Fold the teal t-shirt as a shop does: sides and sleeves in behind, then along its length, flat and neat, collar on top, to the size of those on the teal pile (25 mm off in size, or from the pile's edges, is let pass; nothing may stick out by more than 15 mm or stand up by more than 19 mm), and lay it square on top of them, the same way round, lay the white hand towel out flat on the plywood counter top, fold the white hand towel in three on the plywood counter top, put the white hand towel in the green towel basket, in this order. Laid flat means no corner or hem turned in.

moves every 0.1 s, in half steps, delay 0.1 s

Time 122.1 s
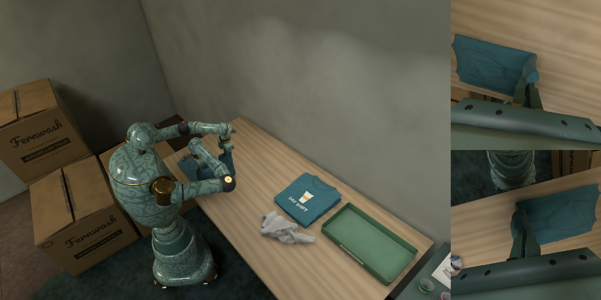C542 R418802536493599511444487582005e463771475 L458801564493599511556513418006e397759587

hold
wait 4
R494484508 L494482508
R488466516499500498500 L488466516499500498500
R482460522497500499500 L484460522497500499500
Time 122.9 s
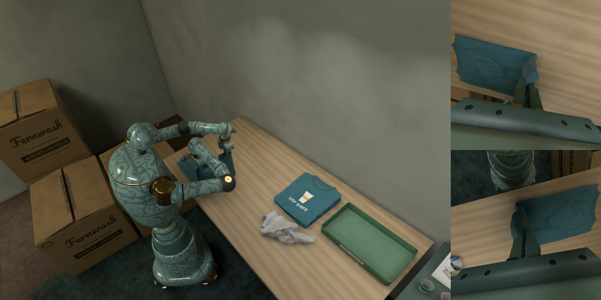C542 R418799537493599511444487582005e463767478 L458799565493599511556513418006e396756590

R480460525497500499500 L481460527
R482460529497500499500e490462541 L480462529497500499500
R478464532e484466545 L480464529
R475472535497500499500e482468543 L477470532497500499500
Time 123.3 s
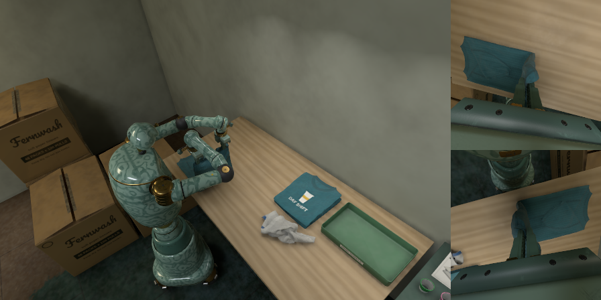C542 R414791543494599509444489582005e460758487 L454791571494599509556511418006e393751597

R473478535e478474544 L473478535497500499500
R472488538497500499500e475484548 L473490540497500499500
R471502540497500497500e473494548 L473502540496500499500
R471520542e471508547 L471518542496500499500
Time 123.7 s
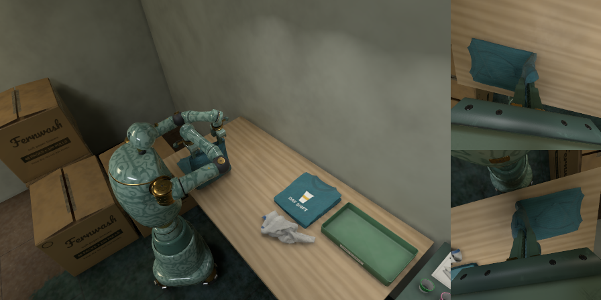C542 R408787552495600506444492582005e455753497 L448787579496600507556508418006e387751607

R469532543499500496500e470520545 L467534544497500499500
R467544542497500497500e466530546 L467544544497500497500
R467548544497500499500e463536543 L469548543495500497500
R469548543497500499500e462536539 L469548543
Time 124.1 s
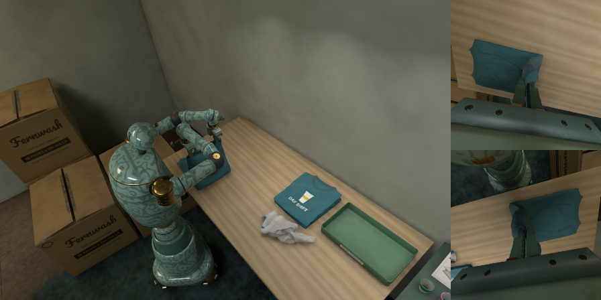C542 R401795562497600504444495582005e447759508 L441795589498600504556505418006e378760616

R471544540e461532537 L471544540497500499500
R471542536499500498500e462532533 L472540538
R473540535499500498500e463532528 L473538535497500499500
R477538532499500498500e464528526 L477536532
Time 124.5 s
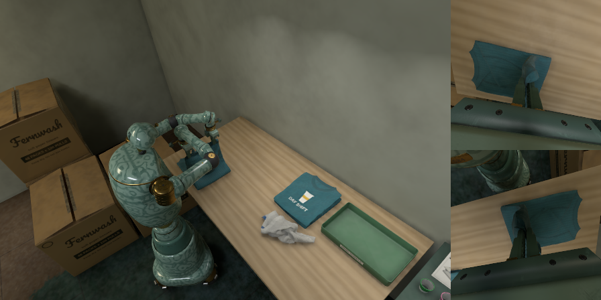C542 R395805571499600502444498583005e439766515 L435805598499600502557502418006e369769622

R478534530e467526521 L477536528
R481532527500500500500e468524518 L480532525499500498500
R482530524499500498500e469522516 L482528524
R484526522 L484526522
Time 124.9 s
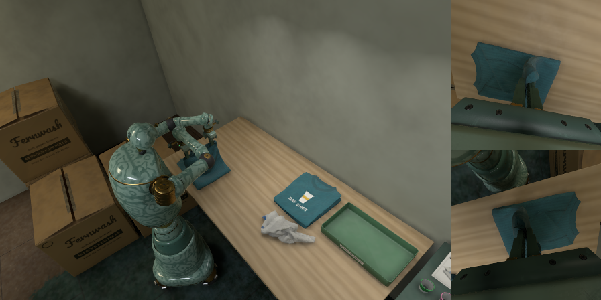C542 R391813577499600500444499583005e431771520 L431813605500600501557501418006e363775624

R486520517 L486522517497500499500
R492512509500500500500 L494512508
L499502503
hold
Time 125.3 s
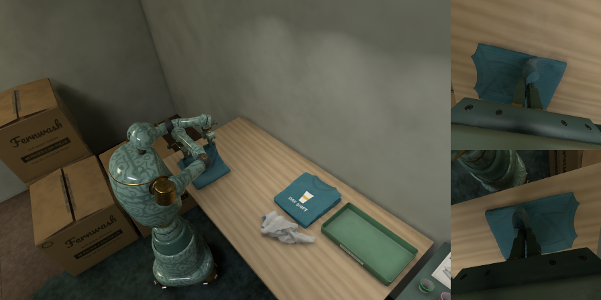C542 R388817581500600500444500583005e428773521 L429817608500600500556499417006e360778625

hold
hold
hold
L499498498
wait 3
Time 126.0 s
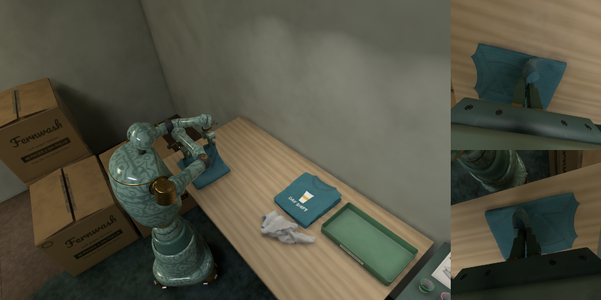C542 R388817581500600500444500583005e428773521 L429816608500600500556500417006e360778625

R499498498 L499498498
R503498495 L503498495 B500501501
R508500491500502500500 L509498489500502500500 B500503504
R511500488500504500500 L514500485500504500500 B500504506
R514498485500504500500 L519500480500504500500 B500506509
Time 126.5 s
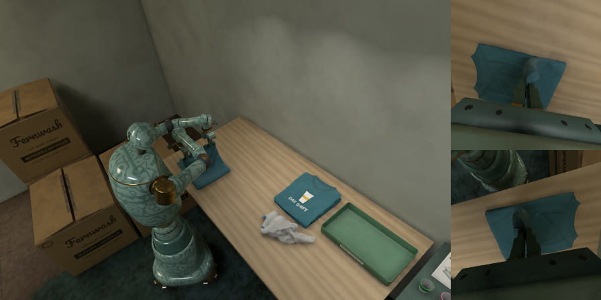C542 R389817580500600500444500583005e429773522 L429816607500600500556500417006e360778625

R521498479500504500500 L523498472500504500500 B500508511
R524500476498504501500 L528498468500506500500 B500509513
R527500473498506501500 L533498465499506498500 B499510515
R532500467500508500500e535504472 L539498458501506497500 B499512518
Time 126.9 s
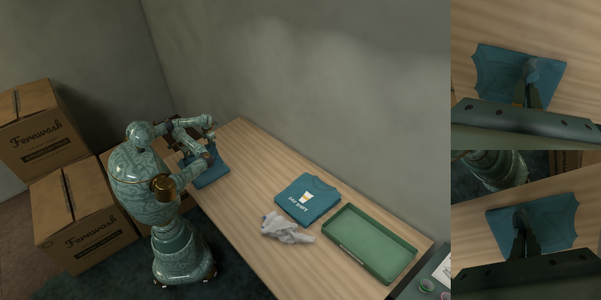C542 R389817580500600500444500583005e433772524 L429816607500600499556500417006e360777624

R533500465499508498500e537506470 L540498454502508499500 B500513519
R535500464499508498500e539500469 L542500452500508500500 B500514520
R541498462498508501500e541498464 L547500450500508500500 B499515521
R540498460498508501500 L549498447499508498500 B499515522
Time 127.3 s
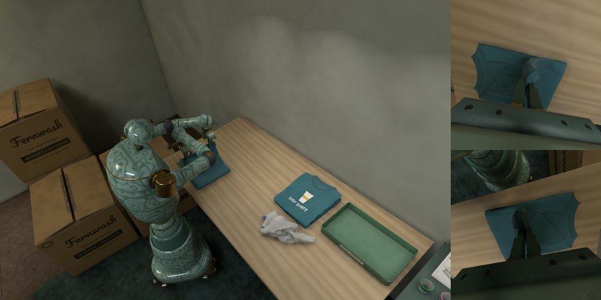C542 R389817580500600500444500583005e437773528 L429817608499600500556500417006e360777623

R539498457500510500500 L547496443499510498500 B500515523
R541500458500510500500 L549498443499510498500 B500515523
R542500460498510501500e538500459 L550500447502510499500 B499516523
R538500459497508499500e536502460 L549498447502508499500 B499516522
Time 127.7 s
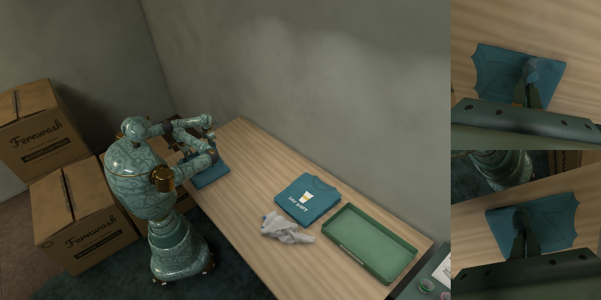C542 R389817581499600500444499583005e440773531 L429817608499600500556500417006e359776619

R538500459499508498500 L545496448499508498500 B500515522
R539498463500508500500 L543498451499508498500 B500514521
R537498465498508501500 L544500453499508498500 B499513520
R532500467498508501500 L539498457502508499500 B499512518
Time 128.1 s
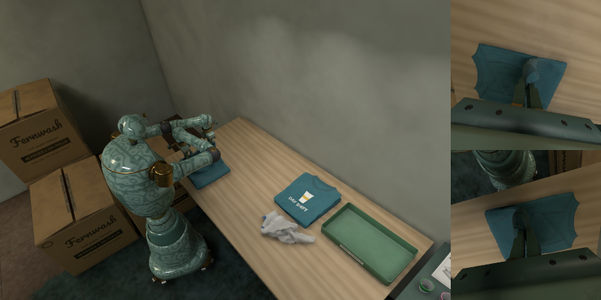C542 R389817581500600500444500583005e443772534 L429816608500600499556500417006e357774614

R526500469500506500500e523502468 L534496460502506499500 B500511516
R525500473500506500500e518504471 L531498465499506498500 B500510515
R523500478e515500474 L527500473 B500509513
R517498482499504498500e512498479 L522498476500504500500 B500507510
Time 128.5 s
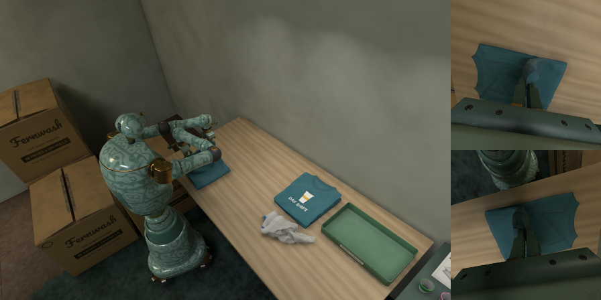C542 R388817581500600500443500582005e443772535 L428816608500600499557499418006e356771610

R512498486 L515498481 B500505507
R509498489500502500500 L510500486 B500504505
R505500494
L502498499
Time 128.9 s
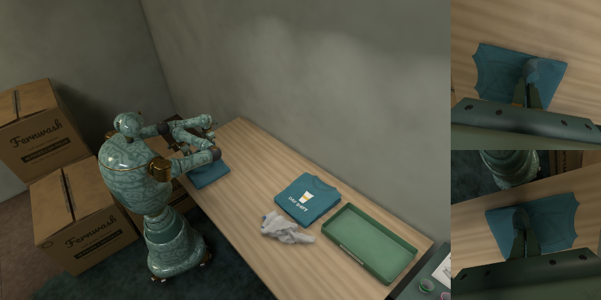C542 R388817581500600500444500583005e444772536 L428816608500600500557500418006e356769607

hold
R499498498
hold
hold
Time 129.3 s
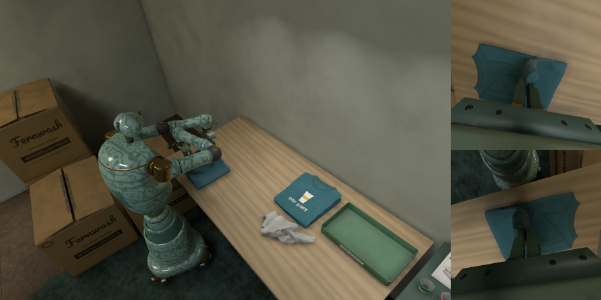C542 R388817581500600500444500583005e444772536 L429816608500600500557500418006e356769607

hold
hold
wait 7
Le500490506
Le499480511
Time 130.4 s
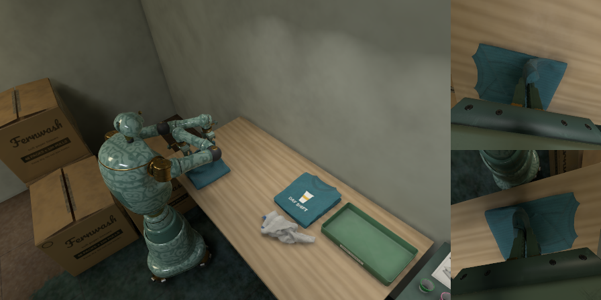C542 R388817581500600500443500583005e444772536 L429816608500600500557500418006e356768608

Le499476511
L498498501e499478509
R494500506 L494498508e494490514
R488502514 L488500514e488500523
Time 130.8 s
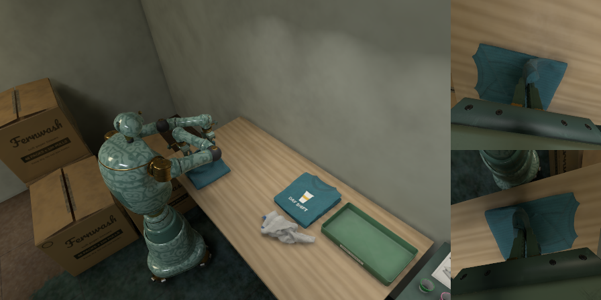C542 R388817581500600500443500582005e443772536 L428816609500600500557500418006e356764610

R482504522 L481504520
R480504525 L479506525
R479508525 L479510525
R479512525 L479512527
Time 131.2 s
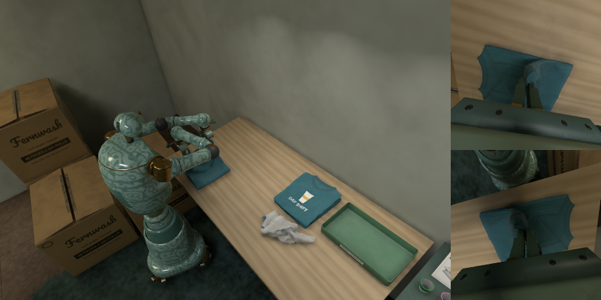C542 R384818587500600500443500582005e439773542 L424818614500600500557500418006e352766616

R477518528499500498500 L478518530
R478524530497500499500e468520527 L476526530497500499500
R477532532497500499500e465530523 L476534530497500497500
R476540530497500499500e465532521 L478540532497500497500
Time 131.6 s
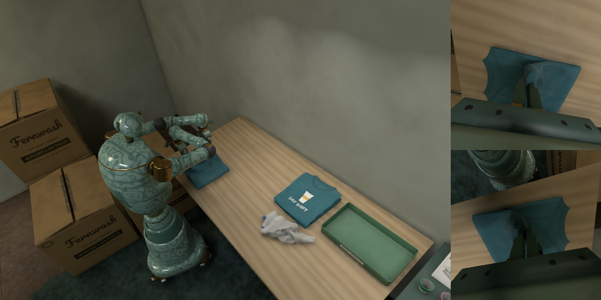C542 R379824594501600498443502582005e432777548 L419824621501600499557498418006e346770622

R478546530e462532520 L478544530497502497500
R478548530499500498500e462534518 L478548530497500497500
R478548530497500497500e458534519 L478548530495500497500
R479546527497500497500 L480546529
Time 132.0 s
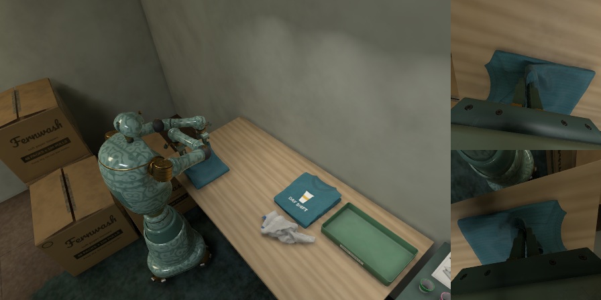C542 R374834600503600495444506582005e424784552 L414834628503600495556494418006e340777626

R480544525497500497500 L481542527497500497500
R480540525497500497500 L480540523494500495500
R482538522497500497500 L482540522
R484536522497500497500 L484538522497500497500
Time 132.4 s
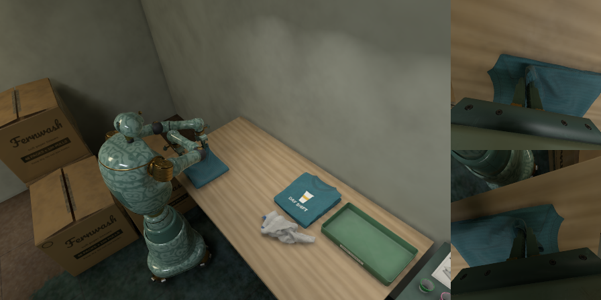C542 R370844606505600492444510582005e414788556 L410844633505600492556491418006e336782628

R487536519497500497500 L487534519497500497500
R486532517497500497500 L488532516497500497500
R488526514 L490526514497500497500
R491522511499498498500 L491522511497500497500
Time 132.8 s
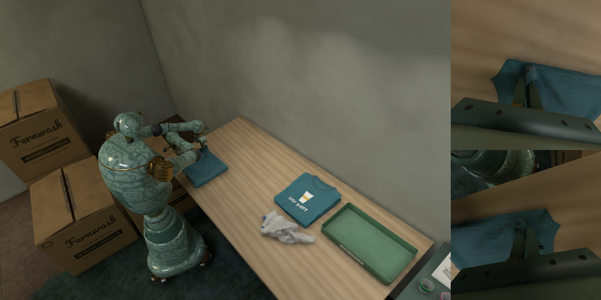C542 R368851610507599489444513582005e406791558 L408851637508599489556487418006e334786628

R495514506 L494514506
R496504501500500500500
hold
L500498500
hold
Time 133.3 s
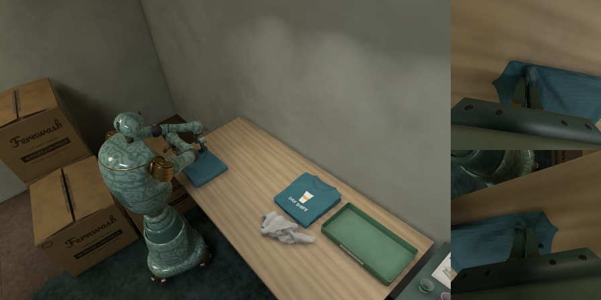C542 R367853611508599488444514582005e404792559 L407853638508599489556486418006e333787628

hold
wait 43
R500500500500500500517 L500500500500500500516
hold
L499498498
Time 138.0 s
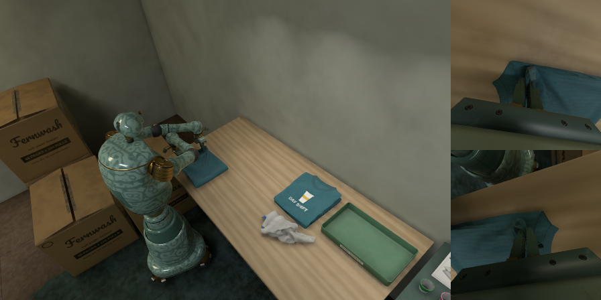C542 R367853611508599488444514582022e404792559 L407853639508599489556486418022e333787628

R499498498 L499498498
hold
hold
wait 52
R495500506 L495500506501500502500
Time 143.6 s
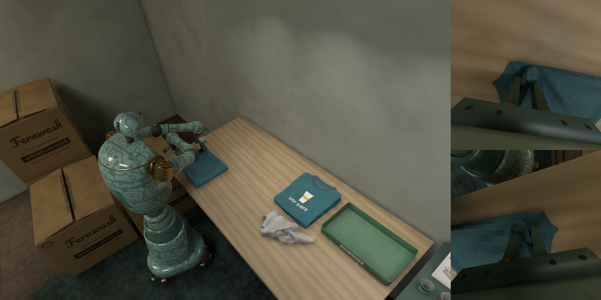C542 R367853611508599488444514582022e404792559 L407853638508599489556486418022e333787628

R491500511503500501500 L491500511e500488506
R488500516 L490500514501500502500e497486509
R487500519503500501500 L487500519503500501500e495490510
R485500519503500501500 L485502519503500501500e493492511
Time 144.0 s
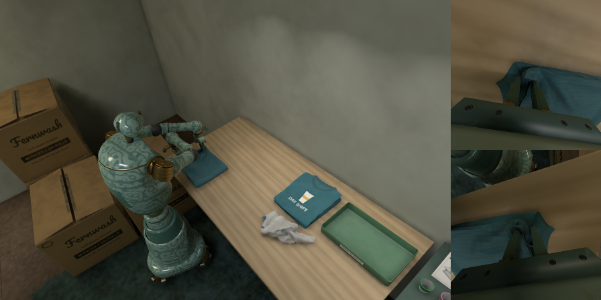C542 R365853614507599489444513582022e401791560 L405853641507599489556487418022e332785630

R485500519505502503500 L484500522503500503500e493490511
R483500520505500503500 L484498522503500503500e495490510
R484498522505500503500 L486498521503500503500e494490508
R484492524505500503500 L484492524505500503500
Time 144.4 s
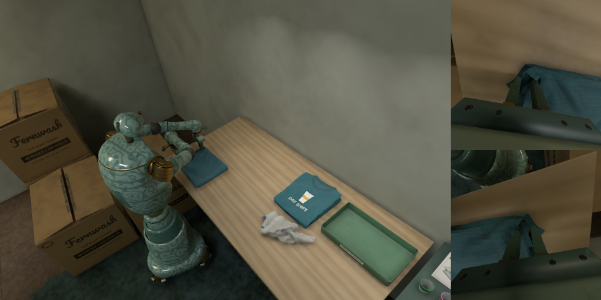C542 R362854618505600492444510582022e396791562 L402853646505600492556490418022e331782632

R484486522506500505500 L484484522506500505500
R490476514508500504500 L490476514506500505500
R497470503507500502500 L497472503506500505500
R503464495505500503500 L503464495505500503500
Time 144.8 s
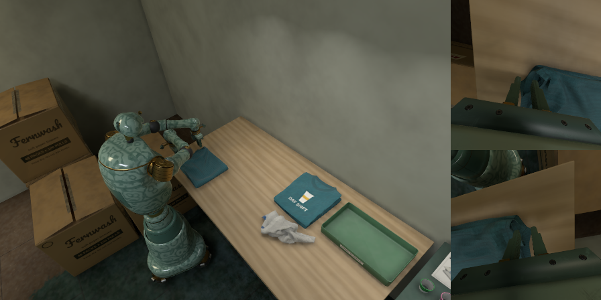C542 R359850622503600497444504583022e396789563 L399850650502600496556495418022e330780634

R506462492503500503500 L506460492505500503500
R507460489503500503500 L507460489505500503500
R507464487503500503500 L507464487
R506480492 L503478491501500502500
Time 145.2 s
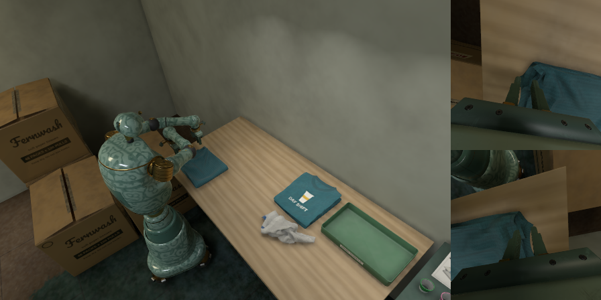C542 R360842621500600500444500583022e403787562 L401841648500600500556499417022e330776635

R501494497 L501492497
hold
hold
B500499499
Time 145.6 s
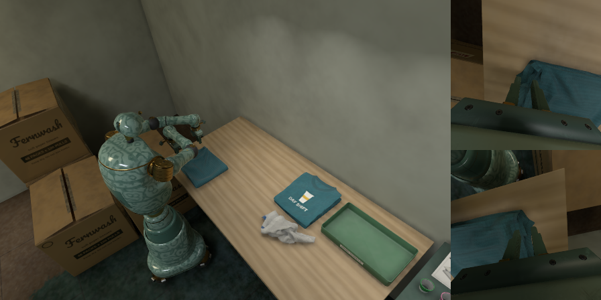C542 R361840620500600500444500583022e404787562 L401840647499600499556500417022e331775635

B500494490
B501486475
B501477458
B500469446
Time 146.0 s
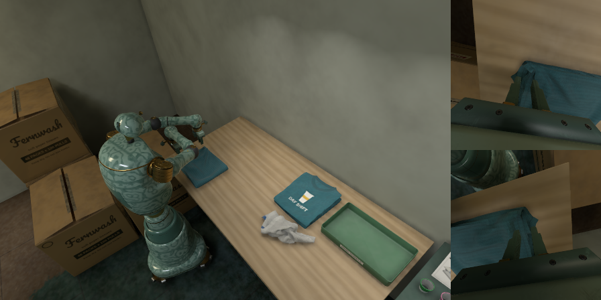C542 R369840616500600500448500585022e411787552 L410840641500600499552499415022e343775631

B500465439
B500465439
B500469444
B500475455
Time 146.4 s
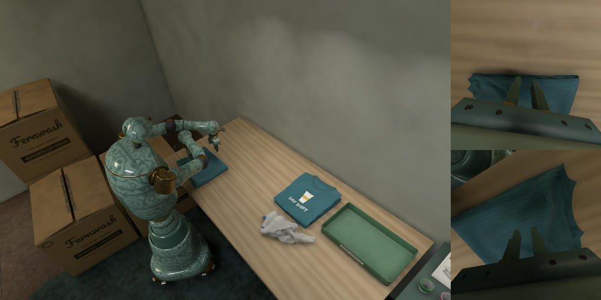C542 R397840595500600500465500593022e426787526 L442840612499600500535500406022e374775615

B500483470
B500492487
hold
hold
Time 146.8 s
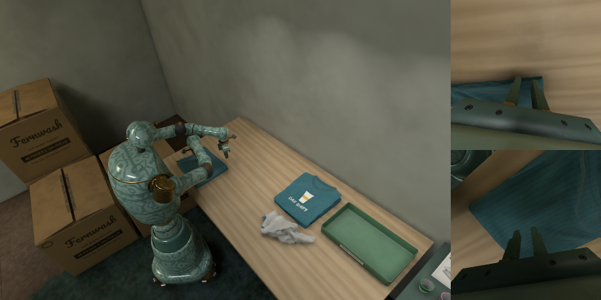C542 R407840585500600500472500596022e429787517 L453840599499600500528500404022e382775609

hold
hold
R501504475503494501524 L495504485503494501524
R502510451505486503500 L489510470507486502500
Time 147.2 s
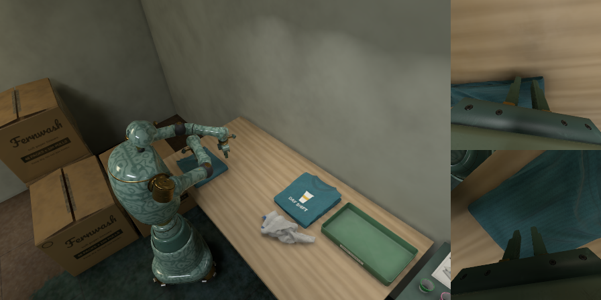C542 R406840585500600500471500596022e431787515 L453840599499600500529500404022e382775609

R502514432509480503500 L484514457509480503500
R502516420510478505500 L483516451509478503500
R502518413510476505500 L482518449510476505500
R503518415508476506500 L482518449510476505500
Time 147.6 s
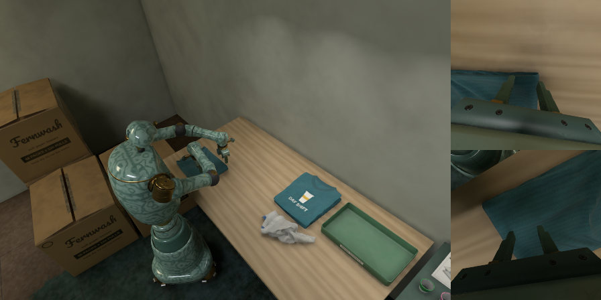C542 R407843570497600507457492590046e441794499 L450843590496600506543507410046e384776606

R503516428508480504500 L484516455509480503500
R501512443505484503500e514524437 L487512466507484502500
R498506467503490503500 L492506481
hold
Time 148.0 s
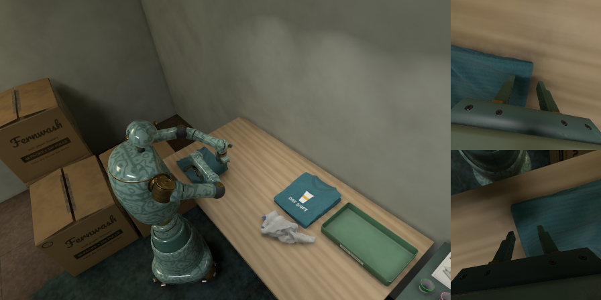C542 R408847555493599512445486582046e445799485 L447847581493599511555514418046e386777603

L498500501500500500500
R500500500
R499502498500500500496 L498500501500500500496
R499506498 L497504499
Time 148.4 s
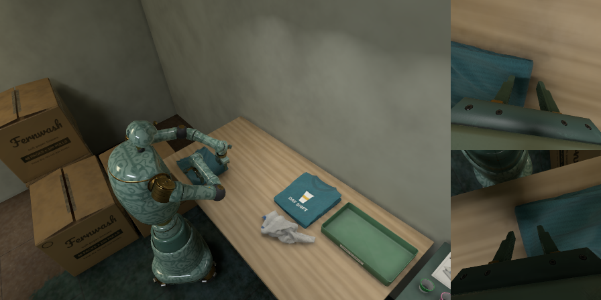C542 R408847555492599512445486582046e445800485 L446847581492599512556514418046e386777603

R499514498497500499500 L497512499
R497520499 L497518499
R497522499 L496522499
R497524497 L496522499
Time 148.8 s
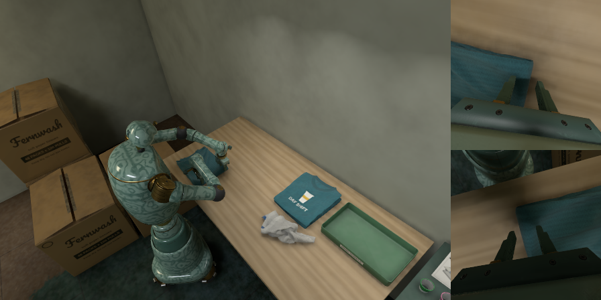C542 R407850555492599511444487582042e444801484 L446850581492599511556514418042e385780602

R497526497 L496524499
R497526499 L496524499
R497524499 L496522499
R497520499499500498500 L498518501
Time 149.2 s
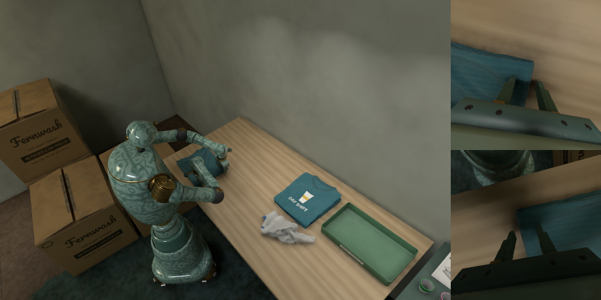C542 R407856554492599511444487582042e442804483 L445856581492599511556514418042e385783601

R497516499 L498516501
R497508499
R499502498
hold
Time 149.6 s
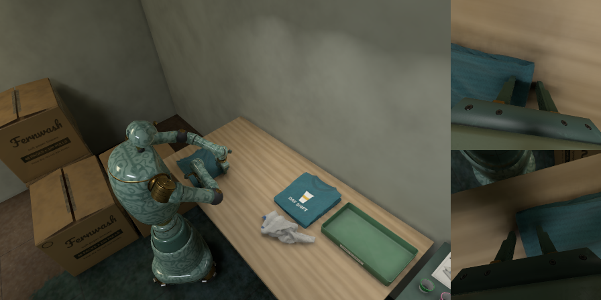C542 R407859554493599511444487582042e441805483 L445858581492599512556514418042e385784600

hold
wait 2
R498502501500500500497 L498502501500500500497
R498504501501500502500
R498504501501500502497 L499502503501500502497
